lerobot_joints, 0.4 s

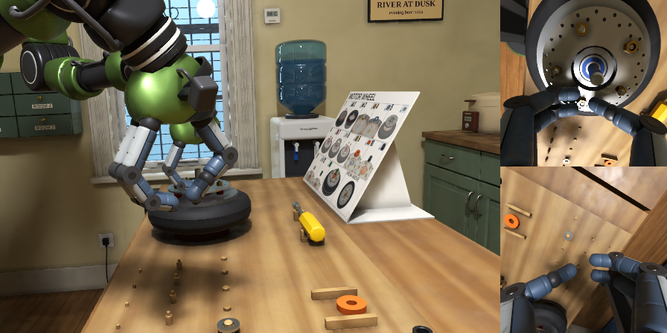R joints 33 -3 107 36 -86 119, 444 -382 169, 0 0 -100, -85 -52 0, 16, tips 0 -17 130, 12 16 131, -12 16 131. L joints -44 5 88 -34 -72 -119, 446 -52 107, -1 -1 -100, 97 23 -1, 10, tips 0 14 129, 12 -13 131, -12 -13 131. Torso joints 837. Base. Camera 486 -800 284, 7 98 -18, 100 -8 -4
{"right_j1.pos": 33.0, "right_j2.pos": -2.6, "right_j3.pos": 107.3, "right_j4.pos": 35.5, "right_j5.pos": -85.8, "right_j6.pos": 118.9, "right_grip.pos": 13, "right_thumb_x.pos": 0.0, "right_thumb_y.pos": -17.2, "right_thumb_z.pos": 129.6, "right_index_x.pos": 11.5, "right_index_y.pos": 15.6, "right_index_z.pos": 130.6, "right_middle_x.pos": -11.5, "right_middle_y.pos": 15.7, "right_middle_z.pos": 130.8, "left_j1.pos": -43.8, "left_j2.pos": 5.0, "left_j3.pos": 88.4, "left_j4.pos": -33.7, "left_j5.pos": -72.4, "left_j6.pos": -118.7, "left_grip.pos": 8, "left_thumb_x.pos": 0.0, "left_thumb_y.pos": 14.5, "left_thumb_z.pos": 129.5, "left_index_x.pos": 11.5, "left_index_y.pos": -12.9, "left_index_z.pos": 130.7, "left_middle_x.pos": -11.5, "left_middle_y.pos": -12.8, "left_middle_z.pos": 130.6, "t1.pos": 837.4, "forward.pos": 0.0, "left.pos": 0.0, "turn_left.pos": 0.0}

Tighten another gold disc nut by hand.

{"right_j1.pos": 33.0, "right_j2.pos": -2.6, "right_j3.pos": 107.3, "right_j4.pos": 35.5, "right_j5.pos": -85.8, "right_j6.pos": 118.9, "right_grip.pos": 13, "right_thumb_x.pos": 0.0, "right_thumb_y.pos": -16.7, "right_thumb_z.pos": 129.9, "right_index_x.pos": 11.5, "right_index_y.pos": 15.5, "right_index_z.pos": 130.7, "right_middle_x.pos": -11.5, "right_middle_y.pos": 16.0, "right_middle_z.pos": 130.9, "left_j1.pos": -45.0, "left_j2.pos": 14.0, "left_j3.pos": 76.9, "left_j4.pos": -38.6, "left_j5.pos": -102.0, "left_j6.pos": -76.5, "left_grip.pos": 7, "left_thumb_x.pos": 0.0, "left_thumb_y.pos": 13.5, "left_thumb_z.pos": 129.5, "left_index_x.pos": 11.5, "left_index_y.pos": -12.0, "left_index_z.pos": 130.7, "left_middle_x.pos": -11.5, "left_middle_y.pos": -12.4, "left_middle_z.pos": 130.4, "t1.pos": 837.4, "forward.pos": 0.0, "left.pos": 0.0, "turn_left.pos": 0.0}
